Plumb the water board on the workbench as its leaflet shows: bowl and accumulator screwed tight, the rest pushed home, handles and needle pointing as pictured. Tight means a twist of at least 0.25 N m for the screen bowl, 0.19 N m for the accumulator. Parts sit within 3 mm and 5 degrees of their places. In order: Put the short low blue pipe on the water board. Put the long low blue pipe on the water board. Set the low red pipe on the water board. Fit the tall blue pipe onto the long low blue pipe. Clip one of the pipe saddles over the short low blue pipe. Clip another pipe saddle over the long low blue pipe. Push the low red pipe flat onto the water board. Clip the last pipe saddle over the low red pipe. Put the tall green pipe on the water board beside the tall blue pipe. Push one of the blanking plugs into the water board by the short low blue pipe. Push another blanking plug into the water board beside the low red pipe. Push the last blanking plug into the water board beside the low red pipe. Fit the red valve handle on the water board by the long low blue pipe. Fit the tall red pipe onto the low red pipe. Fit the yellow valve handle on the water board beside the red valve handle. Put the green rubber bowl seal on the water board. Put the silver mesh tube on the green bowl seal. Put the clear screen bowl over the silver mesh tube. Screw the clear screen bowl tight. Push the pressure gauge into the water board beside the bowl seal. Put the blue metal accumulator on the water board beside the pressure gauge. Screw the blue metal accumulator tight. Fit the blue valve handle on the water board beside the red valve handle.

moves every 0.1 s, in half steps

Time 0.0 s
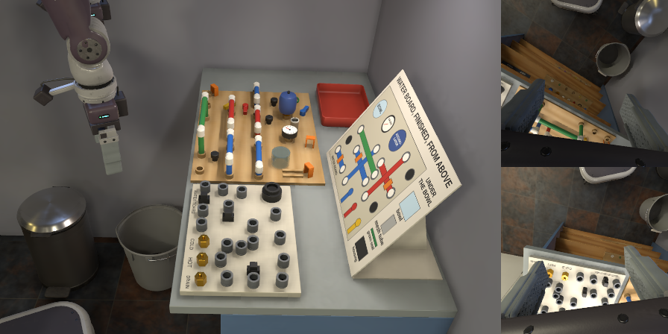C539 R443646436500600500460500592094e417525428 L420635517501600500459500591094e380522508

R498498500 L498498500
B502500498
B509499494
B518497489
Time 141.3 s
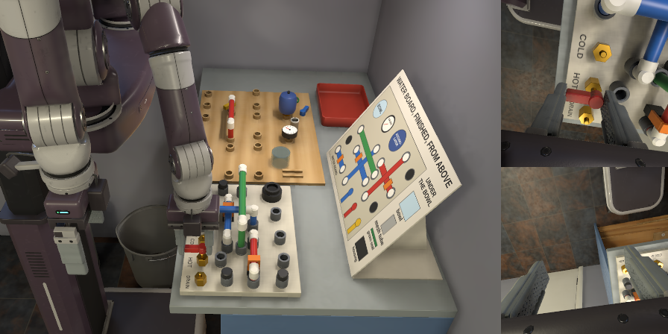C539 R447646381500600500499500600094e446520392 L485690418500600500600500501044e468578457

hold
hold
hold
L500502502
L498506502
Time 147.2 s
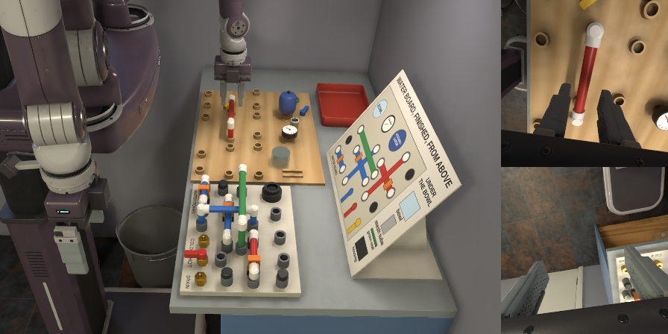C539 R447646382500600500499500600094e446520392 L500681544500600500600500501035e485556539

L498522498
L498532500
L498532502
L498524502
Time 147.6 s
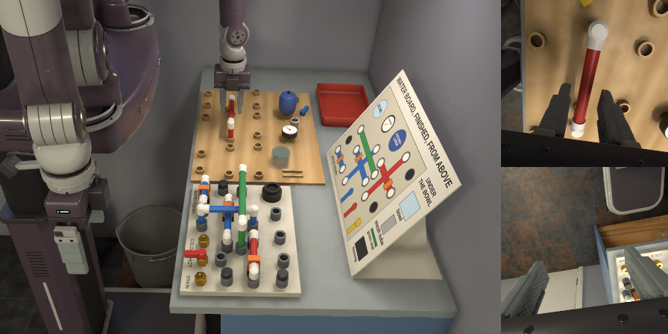C539 R447646382500600500499500600094e446520392 L500688544499600500600501501035e487562540

L500518500
Re500500498 L500512500e492514498
L498506500e490510496
Le492504498
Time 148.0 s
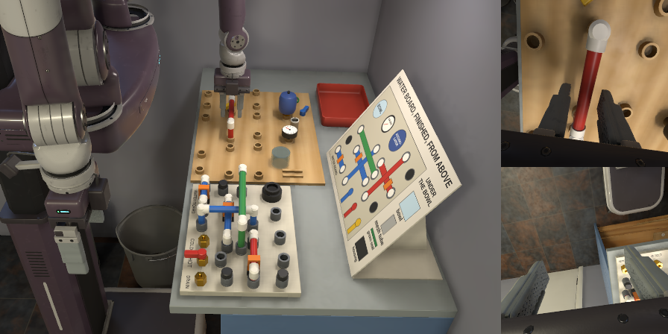C539 R447646382500600500499500600094e446520392 L499690543499600500600501501035e487565540

L500500502
hold
hold
hold
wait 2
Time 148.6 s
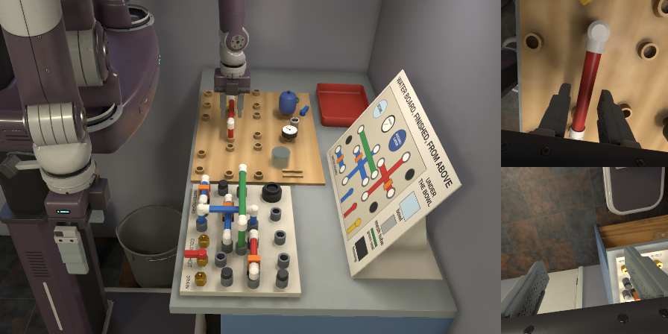C539 R447646382500600500499500600094e446520392 L500690544500600500600500501035e486565540

L498500498
hold
hold
hold
L498498500500500498465
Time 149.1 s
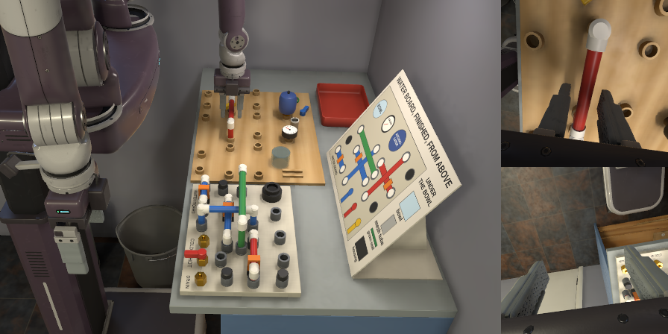C539 R447646382500600500499500600094e446520392 L499690543500600500600500501035e487565539

hold
hold
L500500502
L500486502
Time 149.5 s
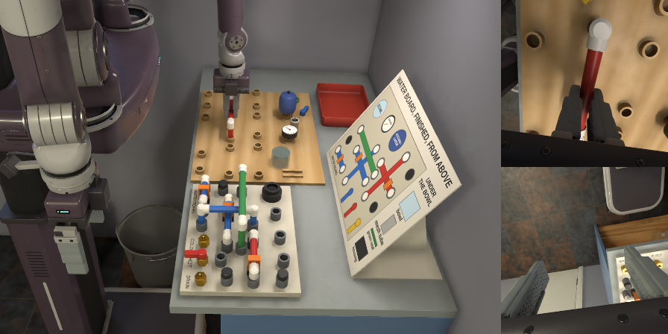C539 R447646382500600500499500600094e446520392 L499690543500600500600500501014e486565539

L500460502
L502440484500494500500
L505432452500484502500
L509436416500472502500
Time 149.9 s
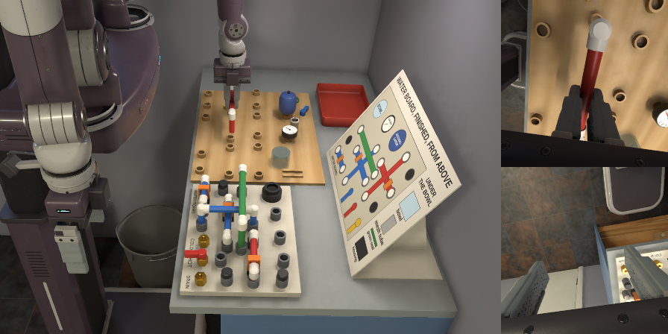C539 R447646382500600500499500600094e446520392 L500680539501600500600499506014e483555535

L513446388500460502500
L517456372498454500500
Re500500498 L517458366498452500500e479474418
L515458368498452500500
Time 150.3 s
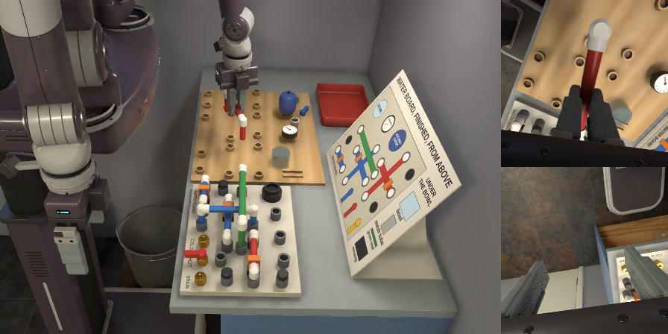C539 R447646381500600500499500600094e446520392 L504669513501600502593499538014e480547516

L515456368496452500500
L515458366496452500500
L515464366496452502500
L518478364496452500500
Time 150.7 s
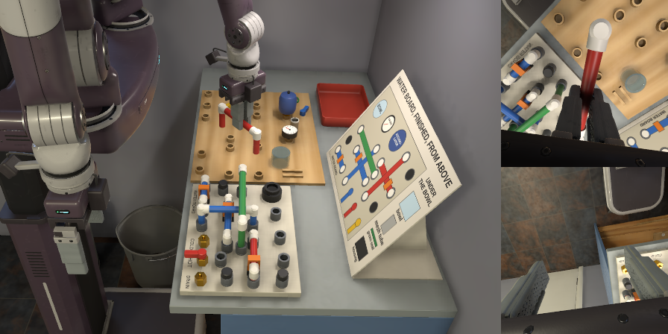C539 R447646381500600500499500600094e446520392 L507661485501600501574499567014e476544502

L518498362498450500500
L518512362498450500500
L516518362496450500500
L516518362496450498500
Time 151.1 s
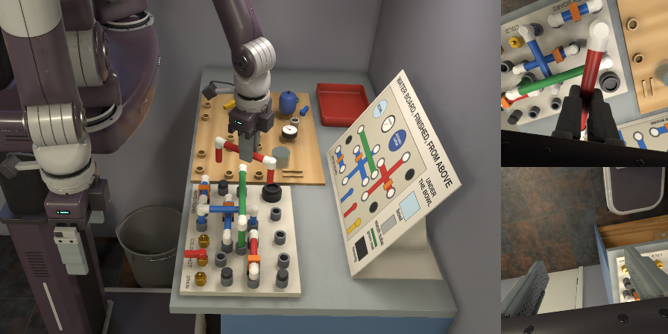C539 R447646381500600500499500600094e446520392 L511662456500600502545499589014e479552485

L516518362496450498500
L515530368498452498500
L513548380498458498500
L511562406496466498500
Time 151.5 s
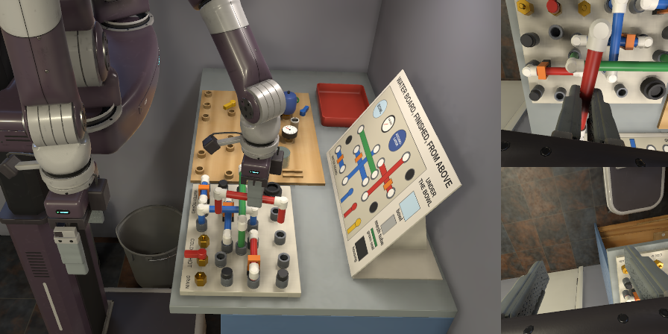C539 R447646381500600500499500600094e446520392 L515669428499600502512498599014e481568469

L507564438496476498500
L502554466496486498500
L500534486
L498516494498498498500
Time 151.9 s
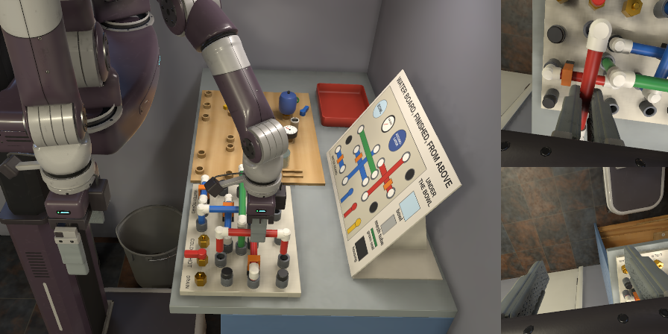C539 R447646381500600500499500600094e446520393 L516680419500600501500499600014e482582464

hold
hold
hold
hold
